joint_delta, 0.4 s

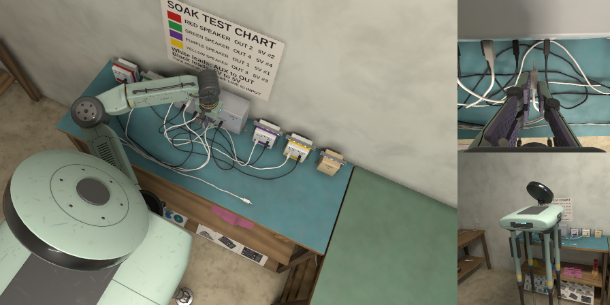R joints -61 107 77 113 -109 -93 -54, 665 11 121, 4 -1 -100, -1 -100 1, 10. Torso joints 592. Base. Camera 87 -270 1225, 41 13 -90, 44 -90 7

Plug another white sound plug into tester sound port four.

R520495519466518502497490
